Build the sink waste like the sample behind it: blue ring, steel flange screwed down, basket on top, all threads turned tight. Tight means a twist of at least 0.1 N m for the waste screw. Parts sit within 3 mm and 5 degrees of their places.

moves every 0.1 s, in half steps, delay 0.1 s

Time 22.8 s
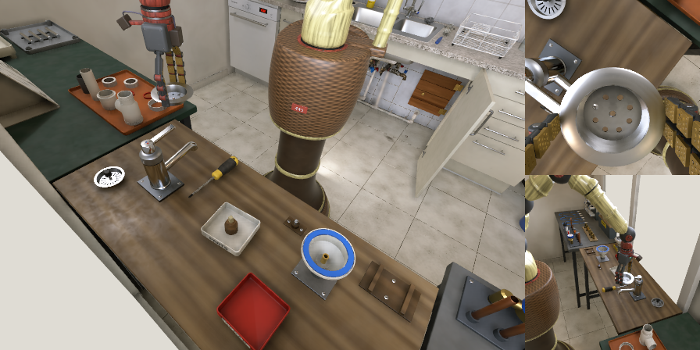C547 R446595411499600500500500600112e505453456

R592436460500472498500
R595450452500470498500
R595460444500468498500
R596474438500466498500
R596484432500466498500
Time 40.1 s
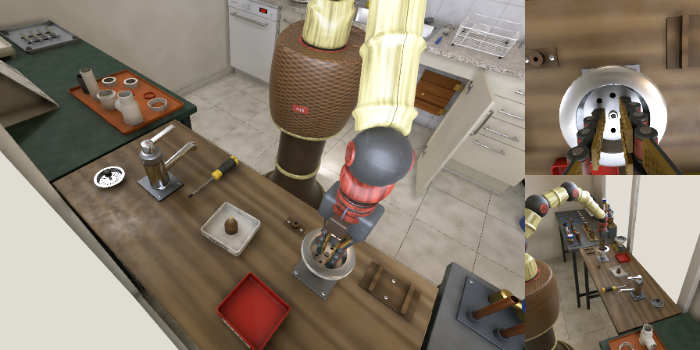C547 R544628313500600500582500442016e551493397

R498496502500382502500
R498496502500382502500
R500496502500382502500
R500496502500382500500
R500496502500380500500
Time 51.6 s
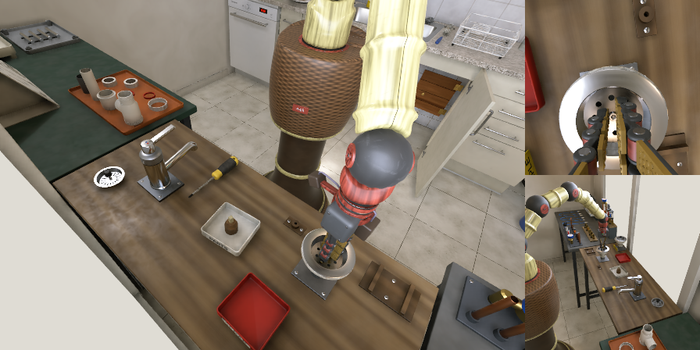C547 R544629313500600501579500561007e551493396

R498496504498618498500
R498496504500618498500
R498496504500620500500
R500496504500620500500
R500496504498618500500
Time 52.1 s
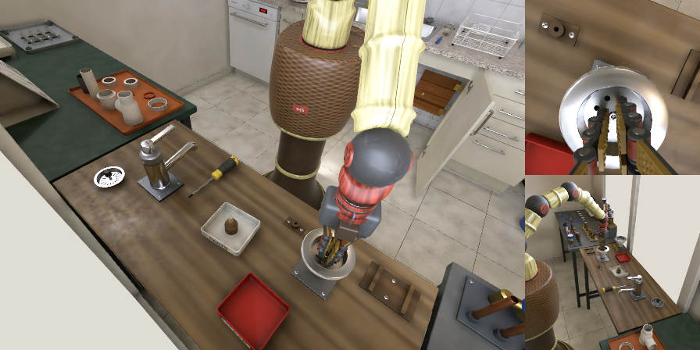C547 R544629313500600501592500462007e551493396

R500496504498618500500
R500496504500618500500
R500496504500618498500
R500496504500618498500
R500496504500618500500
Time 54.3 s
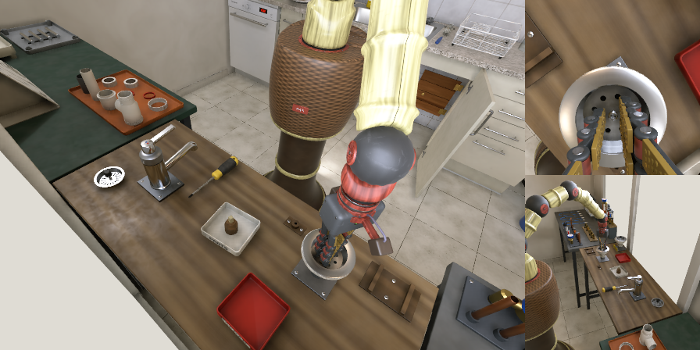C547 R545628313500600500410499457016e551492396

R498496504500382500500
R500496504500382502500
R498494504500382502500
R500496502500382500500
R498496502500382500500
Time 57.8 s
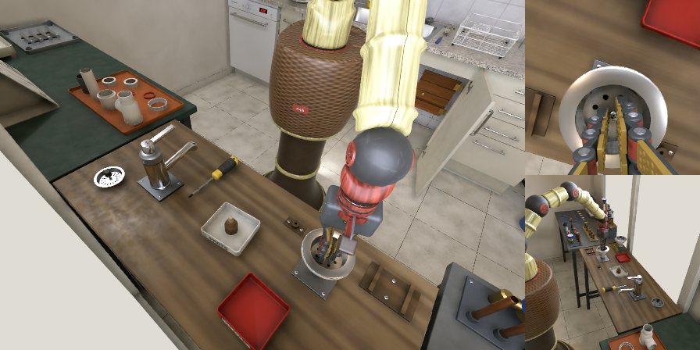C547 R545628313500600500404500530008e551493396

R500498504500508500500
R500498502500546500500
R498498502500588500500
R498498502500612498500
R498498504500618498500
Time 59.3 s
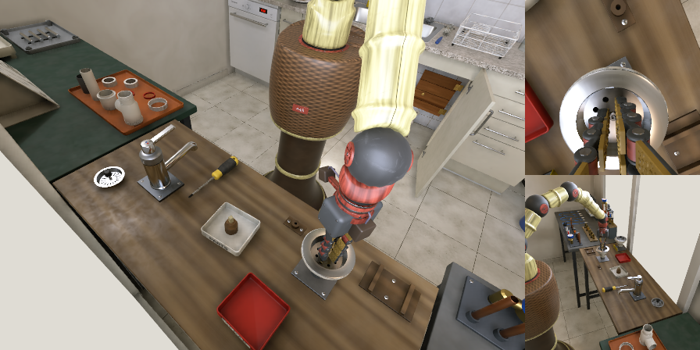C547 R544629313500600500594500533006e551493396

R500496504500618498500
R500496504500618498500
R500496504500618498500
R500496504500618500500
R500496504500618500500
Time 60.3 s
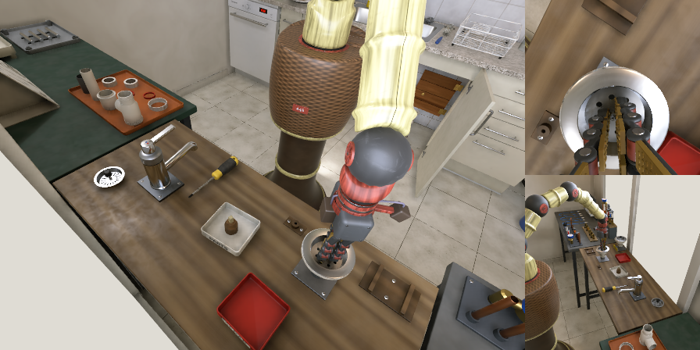C547 R545629313500600500483500402006e551493396

R500496502500618500500
R498496502498620498510
R498496502498618498500
R498494502500610498500
R498494504500572500500
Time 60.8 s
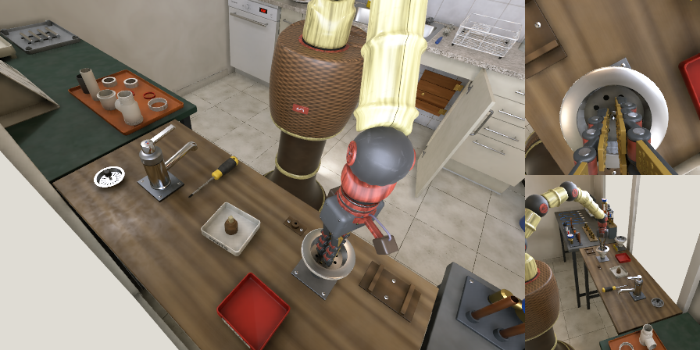C547 R545628313500600500406500465009e551493397

R500496504500530500500
hold
hold
hold
hold
R498496502500456500500
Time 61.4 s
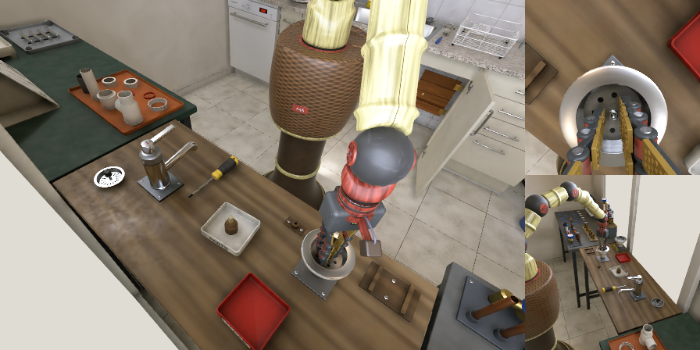C547 R545628313500600500401500487016e551493397

R498494502500410500500
R498494504500388500500
R498494504498386500500
R498496504498386500500
R498496504500386502500
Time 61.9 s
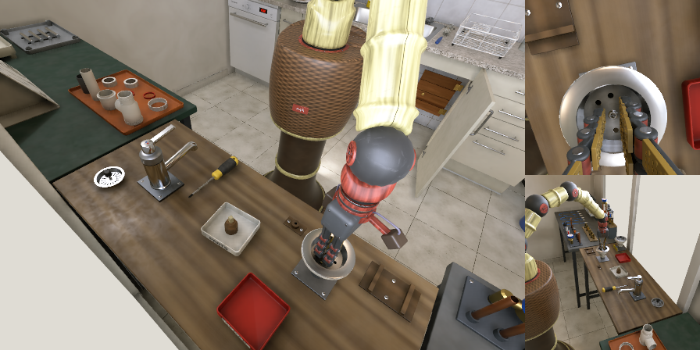C547 R545628313500600500433500426016e551493397

R498496504500386502500
R500496504500384500500
R500496502500384500500
R498496502500386500500
R498496502500386502500
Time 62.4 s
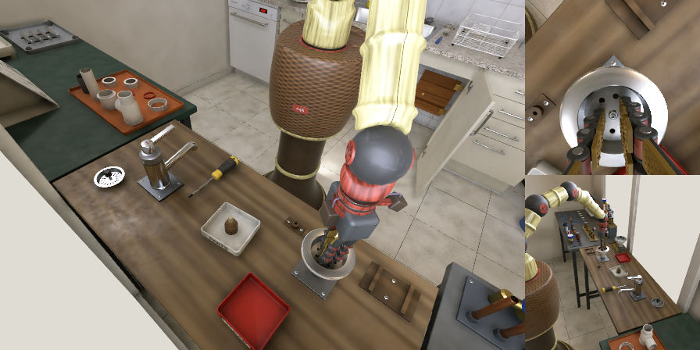C547 R545628313500600500527500404016e551493397

R498496504500386502500
R500496504500386500500
R500496502500386500500
R498496502500386500500
R500496502500386500500
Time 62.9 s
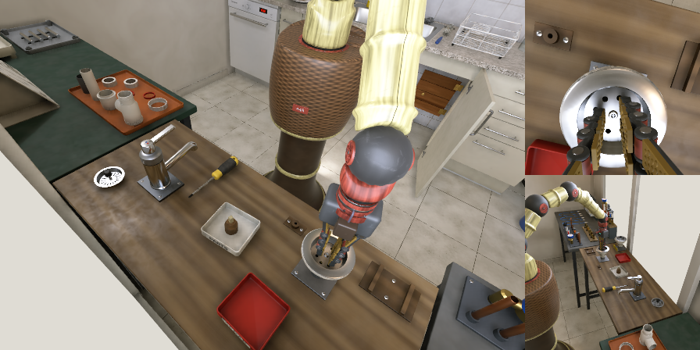C547 R544628313500600500596500471016e551493397

R500498502500386500500
R500500502498384502500
R498500504498384502500
R498500504500392500500
R498500502500432500500
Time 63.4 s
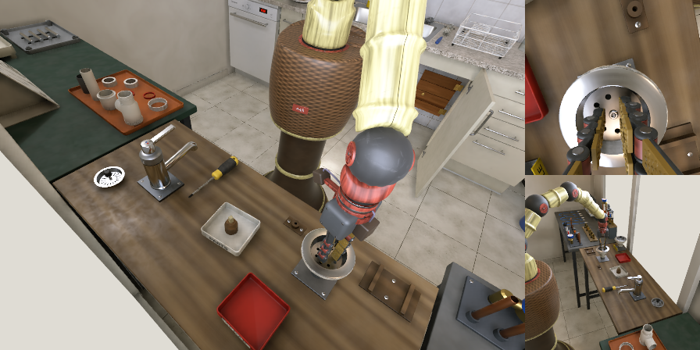C547 R544628313500600500575500566016e551493397

R498500502500472500500
R500500504500496500483
hold
hold
hold
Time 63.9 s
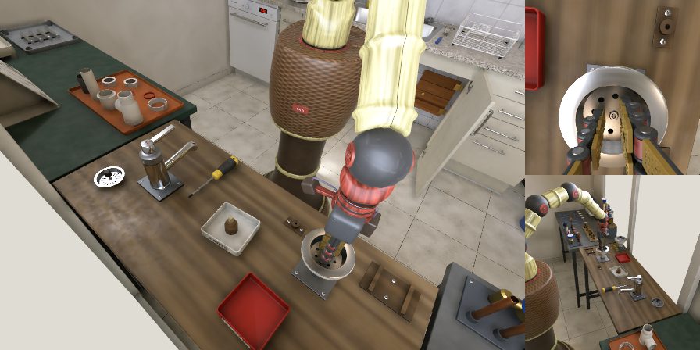C547 R544628313500600500551500586016e551494396

hold
hold
R498498502
hold
hold
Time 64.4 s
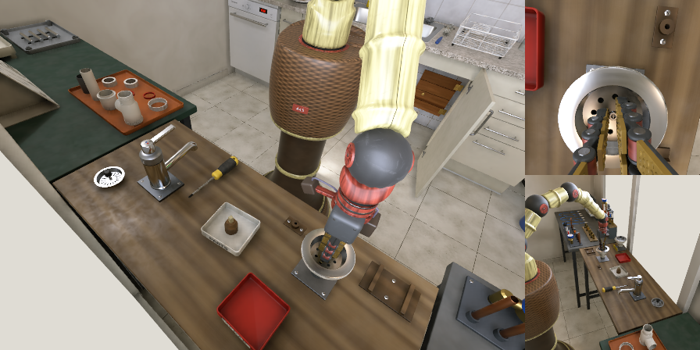C547 R544629313500600500551500586007e551494396

Re501502488
R498498504498522500500
R498498504498562500500
R498498504500594500500
R498498504500606500500
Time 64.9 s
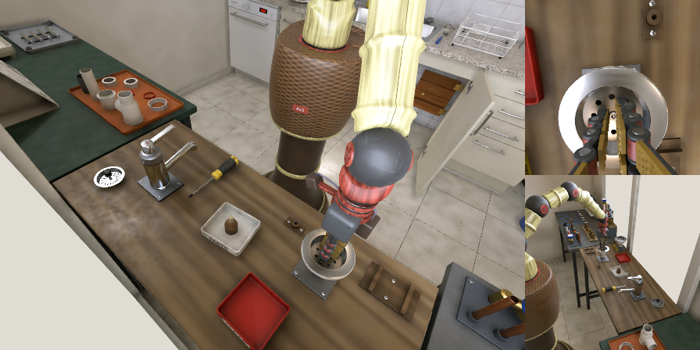C547 R544629313500600500572500569007e551493396

R498498504500608500500
R498498504500608500500
R500498504500608500500
R500498504498608500500
R500498504498610500500
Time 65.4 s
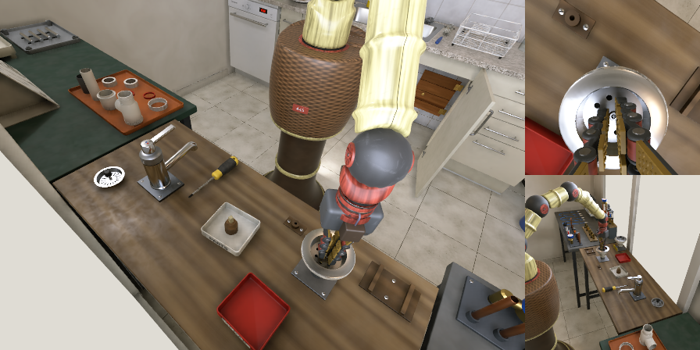C547 R544629313500600501599500483007e551493396

R500498504498610498500
R500498504500608498500
R500498504500608500500
R500498504500608500500
R500498504498608500500
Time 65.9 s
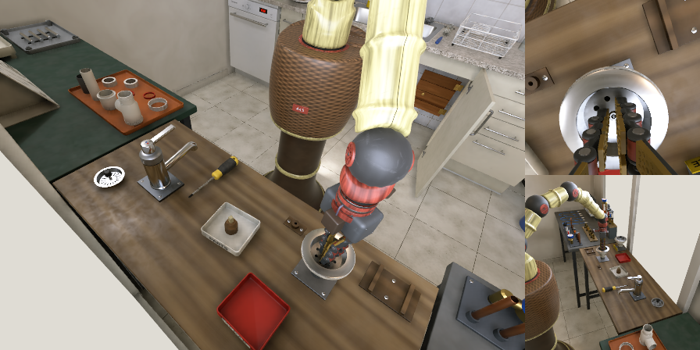C547 R544629313500600500545501411007e551493396

R500498504498608500500
R500498502498610498500
R500498502500608498500
R500498502500608498500
R500498502500594500500
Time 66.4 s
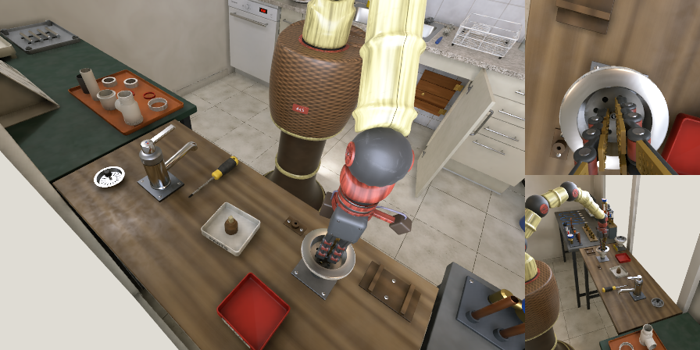C547 R545629313500600501455501411007e551493396

R500498504498570500500
R500498504498548500516
R500496504500538500500
R500494504500536500500
R500492504500536500500
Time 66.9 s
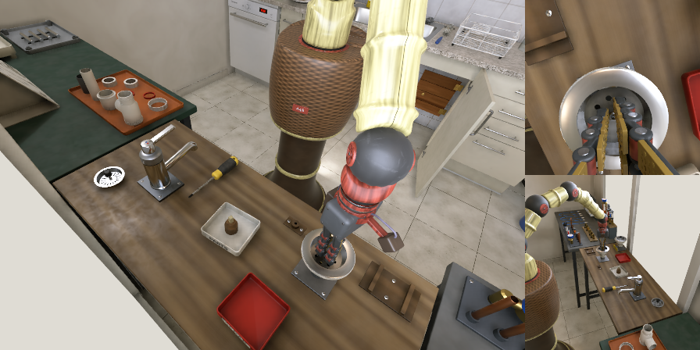C547 R545628313500600500417500445010e551493396

R498490504500538500500
R498490504500540500500
R498490502498540500500
R500490502498540500500
R500490502500530500500
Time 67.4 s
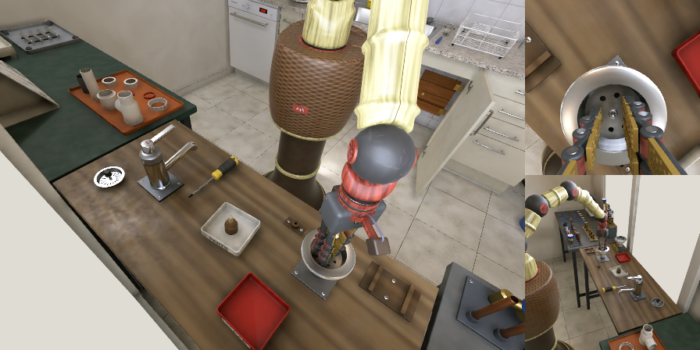C547 R545627313500600500403500476024e551492397

R500492502500516500500
hold
hold
hold
R500474504
R494452503498500498500
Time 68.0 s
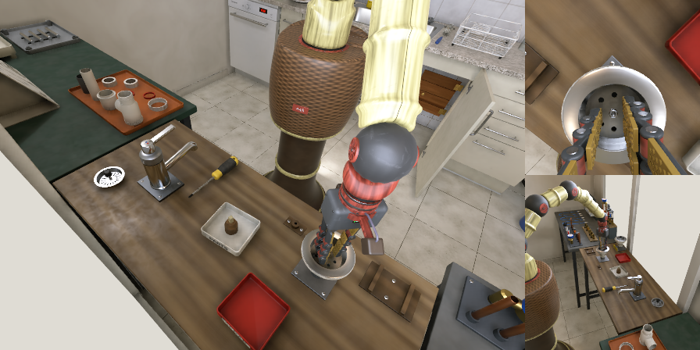C547 R545627313500600500401500487024e551492397

R466434501486504497500
R431438504476510494522
R405446512468514493500
R392458519464514495500
R391468525462514497500
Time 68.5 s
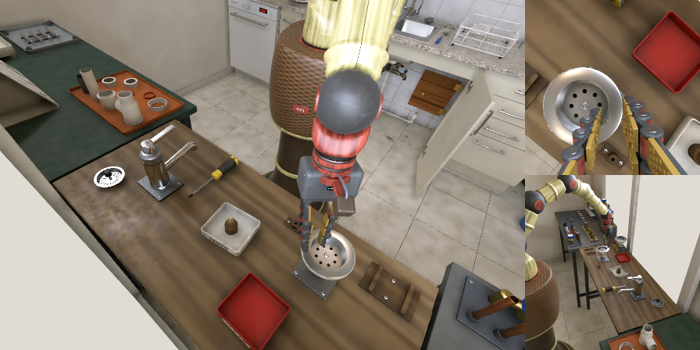C547 R531613314503598482400502494025e544479406

R395470529462516497500
R401474531464516499500e450476546
R405476532468514501500
R405478534470514501500
R404480538472516502500
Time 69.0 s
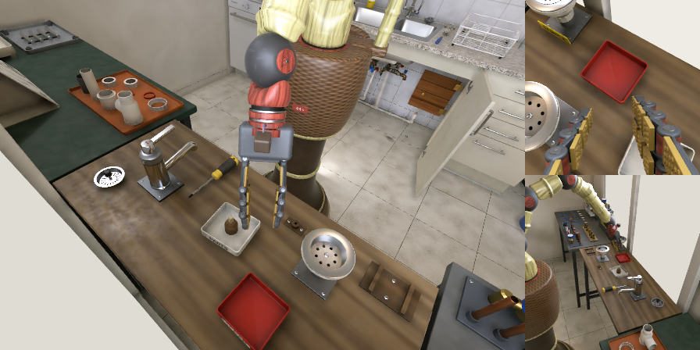C547 R505607320500588452400504505046e532470421

R400482543476516502500
R397484547488516503500
R393488551496516502500
R391488549500518502500
R393492553502518502500
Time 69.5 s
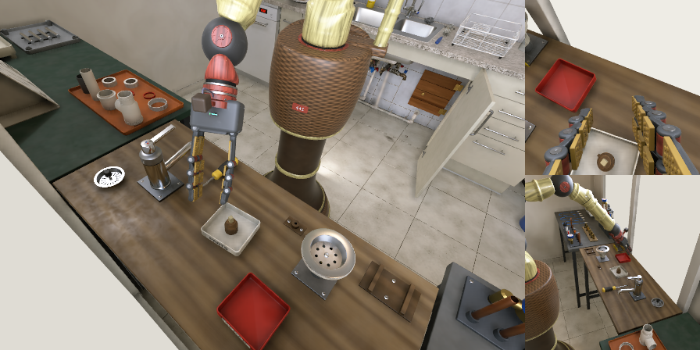C547 R479603331492580441402504519046e525474436

R395492555502518502500
R394492559500518502500
R396496559500518502500
R396498559500518502500
R398502559502518502500
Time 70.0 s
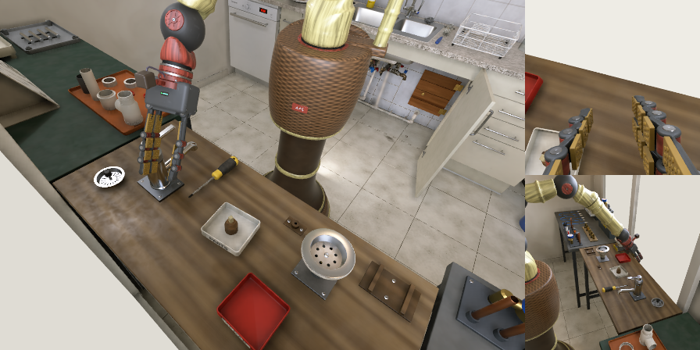C547 R451602345482581443406503534046e514473442

R400506562502518502500
R402510564502516502500
R404514566500516502500
R406518566500516502500
R410528568502516502500
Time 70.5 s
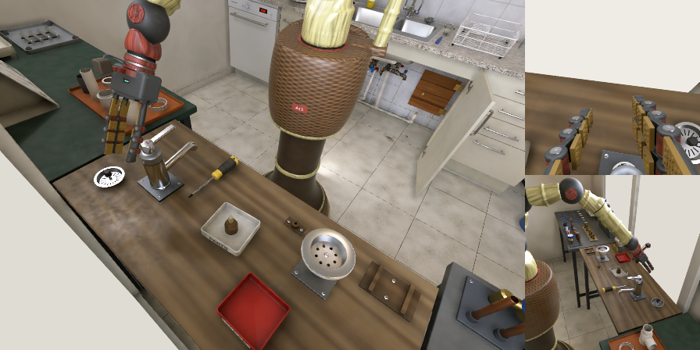C547 R425605360474581447412502547046e503476446

R412534567502516502500
R422546567502516502500
R428556566500514502500
R440568563500512502500
R457576554500510502500
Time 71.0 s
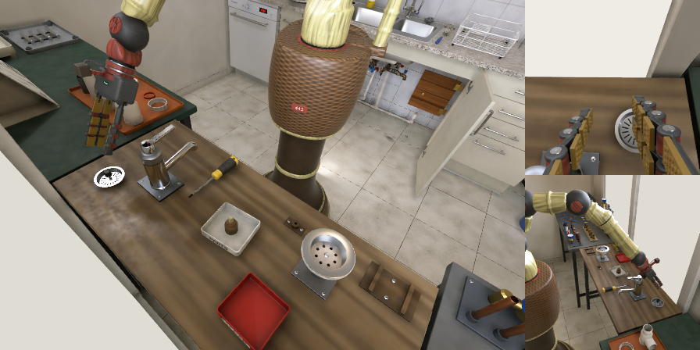C547 R403617377467581451418502558046e491486451

R474574540502508504500
R490566527
R499552514
R503538508
R504522504
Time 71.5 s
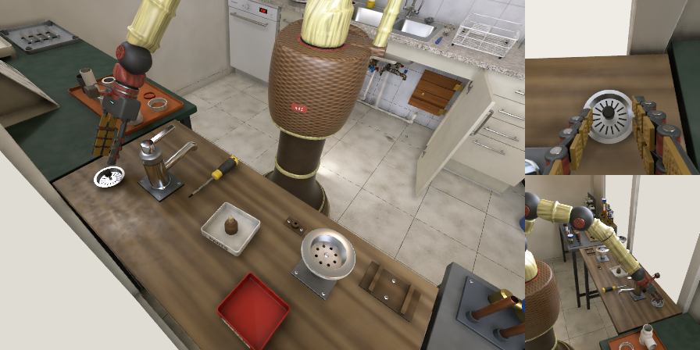C547 R397635384464581453421500561046e486502453

hold
hold
hold
hold
hold
hold
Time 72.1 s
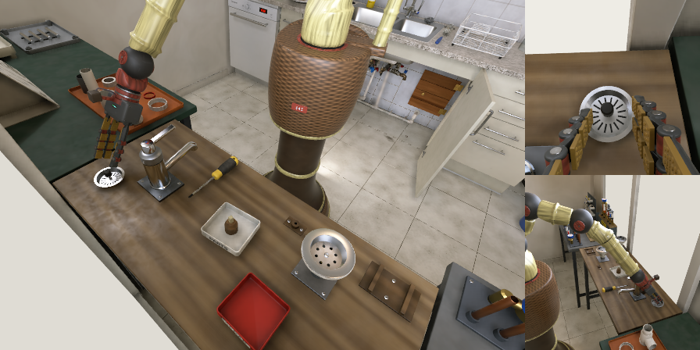C547 R398637385464581453421500561046e486505454

R506496501
hold
R506496501
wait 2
R501504494500500500488
R499514488
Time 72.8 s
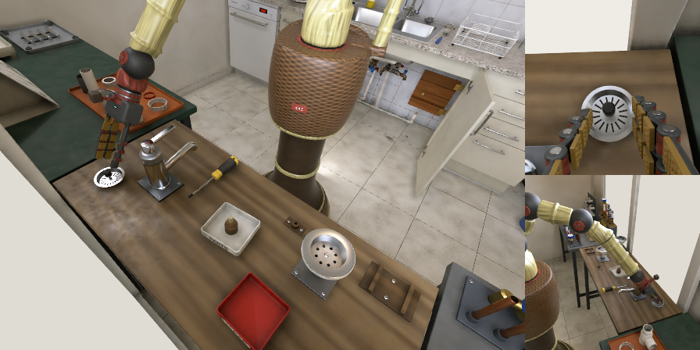C547 R398637384464581453421500561046e486505453

R498524482
R496526480
R494522481
R495516488
R499510494
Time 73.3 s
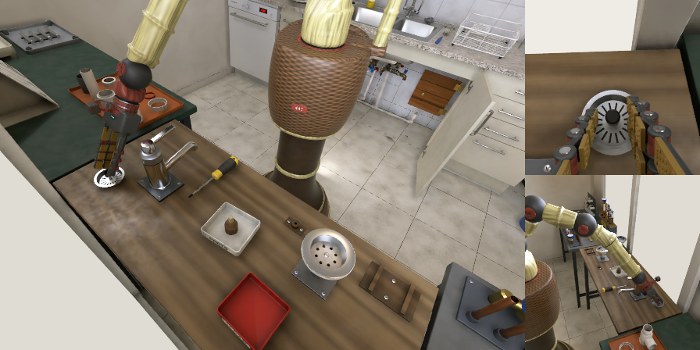C547 R396643380464581454421500561034e483510450

R498502496
hold
R504498500
hold
R504496502500500500475
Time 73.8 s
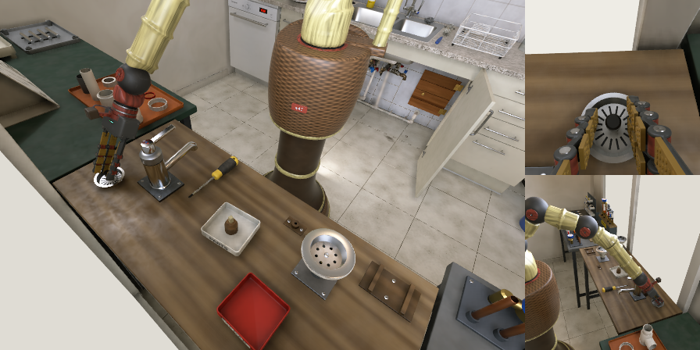C547 R395645379464581453421500561034e483513449

hold
hold
hold
hold
hold
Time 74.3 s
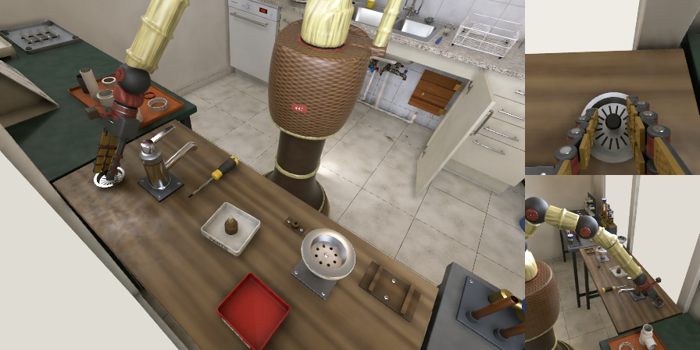C547 R395645379464581454421500561030e482513449

hold
hold
hold
hold
hold
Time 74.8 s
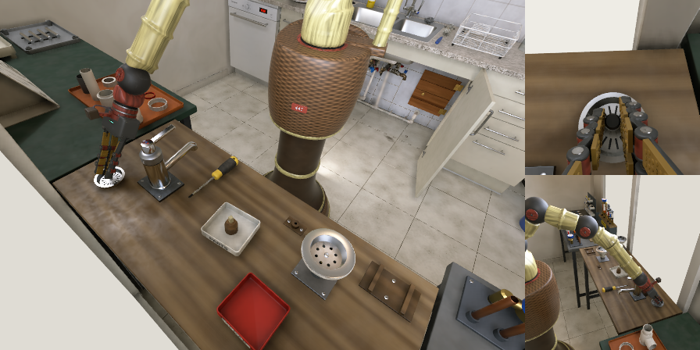C547 R395645379464581454421500561016e482513449

hold
R504476500
R504452496
R512420479500498502500
R527410462500494500500
R547410444500490500500
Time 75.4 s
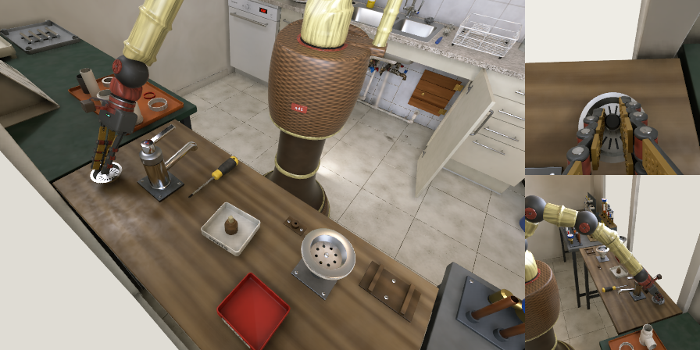C547 R396638377464581453421500561016e484506449

R566424436500486498500
R580442435500484500500
R588452435500484500500
R596462438498484500500
R600466440498484498500
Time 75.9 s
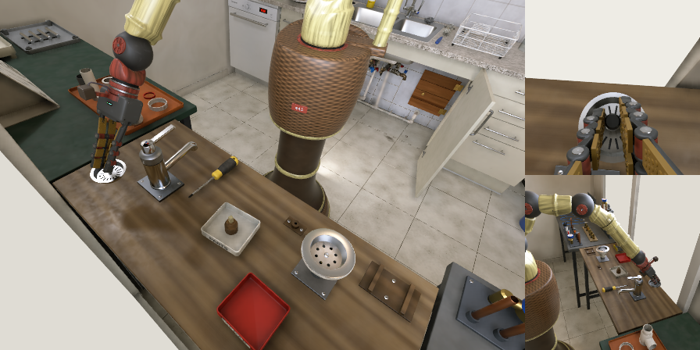C547 R412620361469581450414499552016e492490443

R603474445500482498500
R605476445500482500500
R607480447500482500500
R609484451498482500500
R609486453498482498500
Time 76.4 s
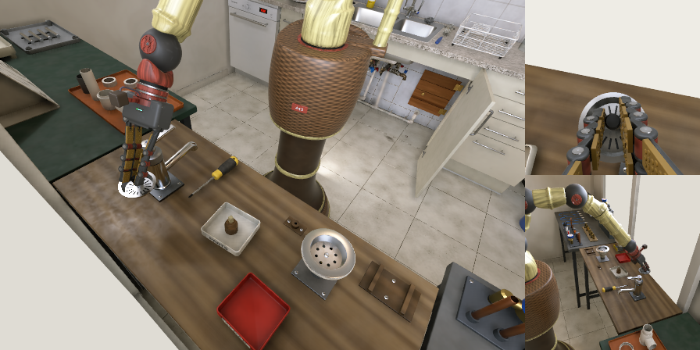C547 R438614347477581446408499539016e505483438

R610488455500482498500
R610490457500482500500
R612494460500482500500
R614494462500482498500
R612492462500480498500
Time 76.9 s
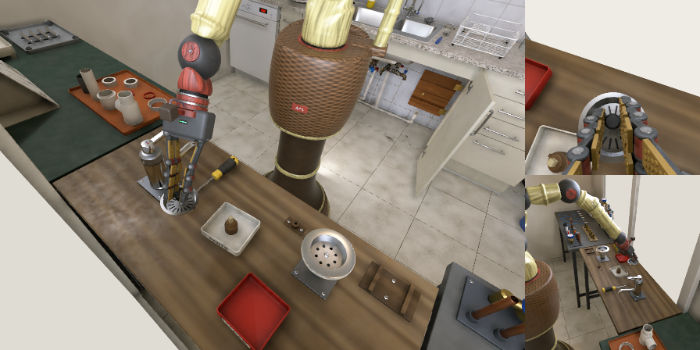C547 R466612335485581443403499524016e517480435

R612496464498480500500
R613498468498480500500
R615498470500482500500
R613496470500480498500
R613500472500480498500
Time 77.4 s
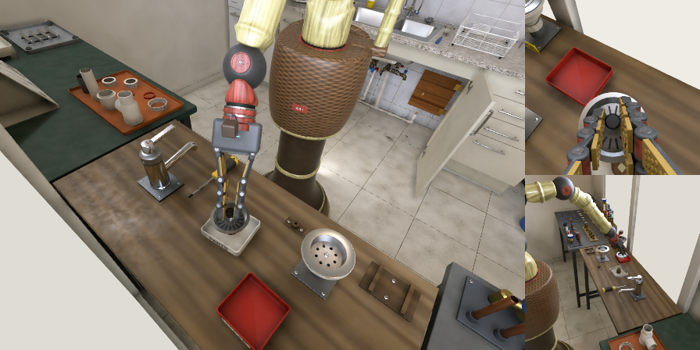C547 R494612325495581441400499508016e529479432

R613502474498480498500
R613502476498482500500e542514484
R612500478500482498500e540514481
R606500479500482498500
R596498480498482498500
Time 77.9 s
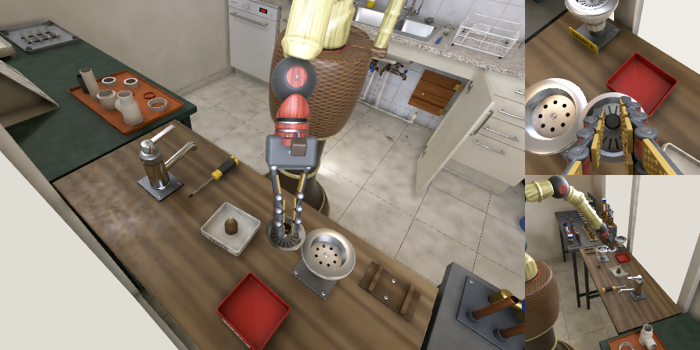C547 R524613318505581442400499492016e540480429

R578500485498486500500
R561500489500490500500
R543498492500492500500
R529498494500494498500
R512496499
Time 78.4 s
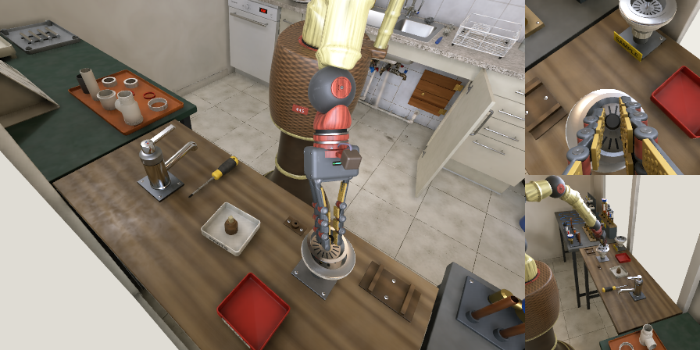C547 R543614314511581442402499480016e547481426

R504494502
hold
hold
hold
hold
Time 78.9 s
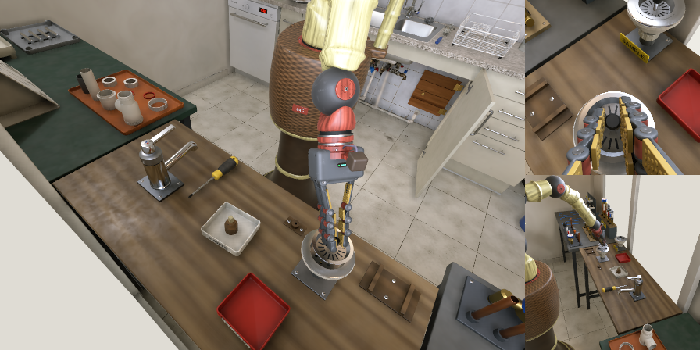C547 R545614313512581443402500479016e548482425

R498498504
R495498506
R495496506
hold
hold
hold
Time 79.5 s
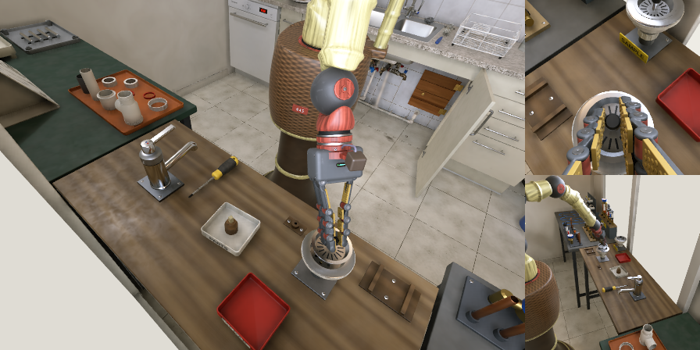C547 R545614313512581443402500479016e548482426

R500506504
R501516506
R501524506
R500522504
R500518504
R500514504
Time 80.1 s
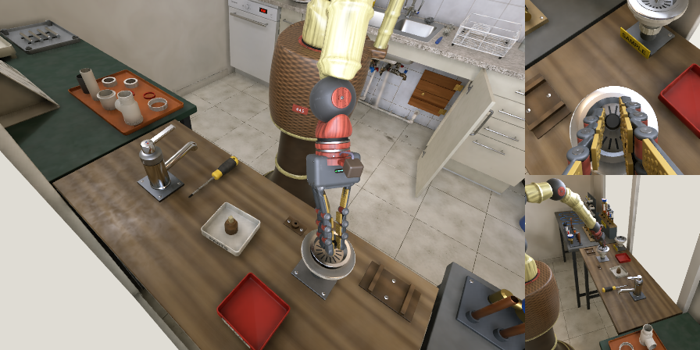C547 R545619314512581443402500479016e548485425

R500508504
R500506504498500500518
hold
hold
hold
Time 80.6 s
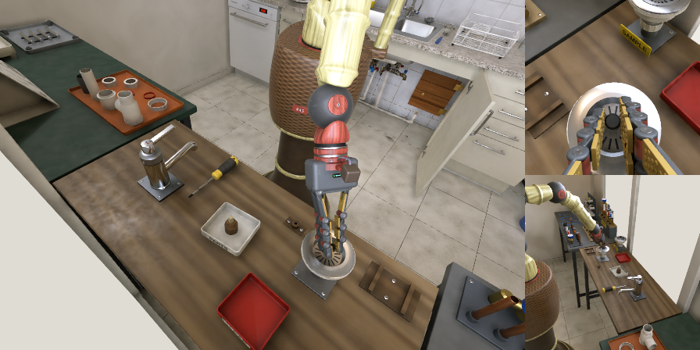C547 R545621314512580442402500479016e548489425

hold
hold
hold
hold
hold
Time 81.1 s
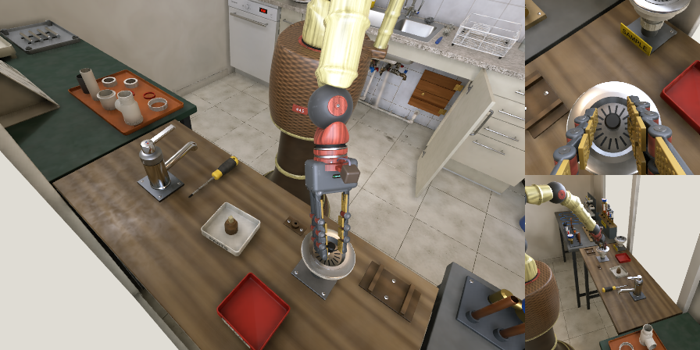C547 R545622314512581442402500479034e548489425

hold
R497484512
R494466524500500500540
R491442537500500500540
R490426549500500500540
R489416553500500500540
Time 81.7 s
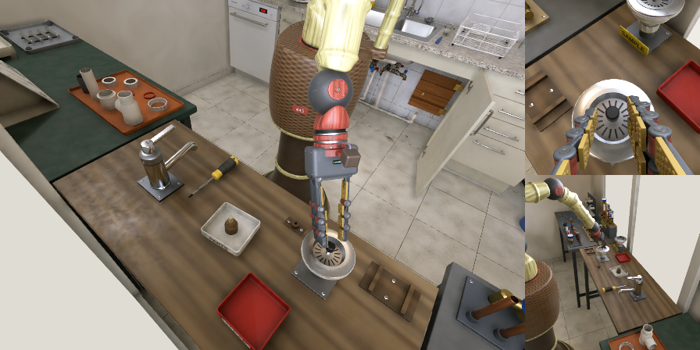C547 R544614318512580442402500479035e548483429

R489418553502500500540
R490426545502500500537
R491436537
R493448530
R494458526
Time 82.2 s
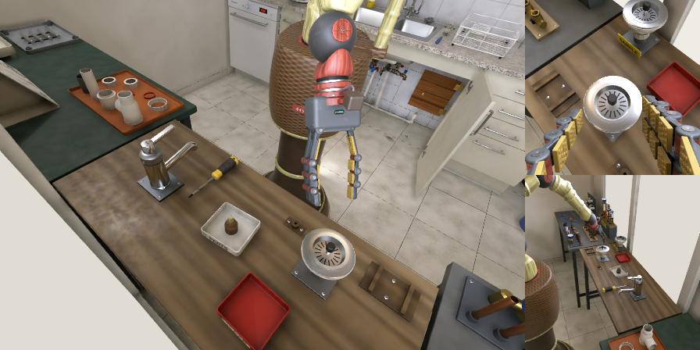C547 R542596329512581442402500480073e548466442

R496470520
R497480514
R497488508
hold
hold
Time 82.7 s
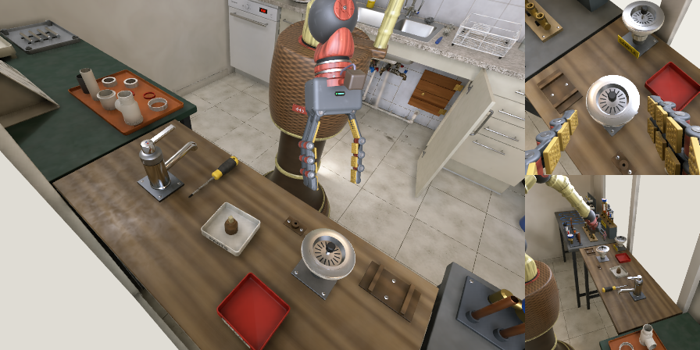C547 R541590332512581442402500480080e548460446

hold
R500496504
hold
hold
hold
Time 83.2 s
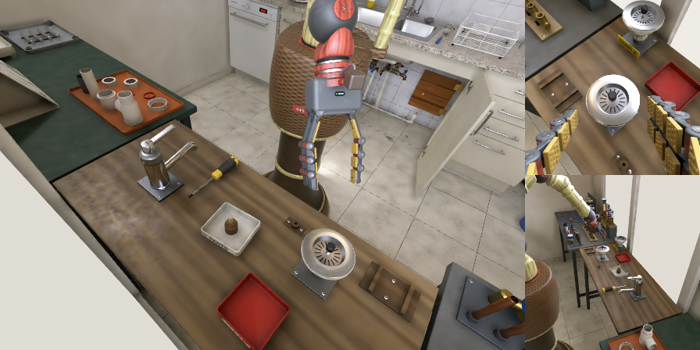C547 R541591332512581442402500479080e548460446

hold
hold
hold
hold
hold
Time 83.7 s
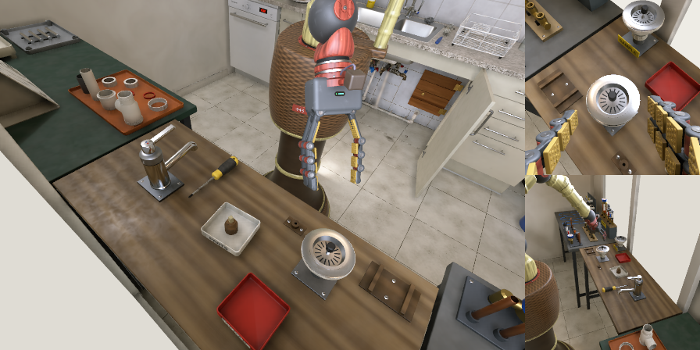C547 R541591332512581442402500479080e548460446

done
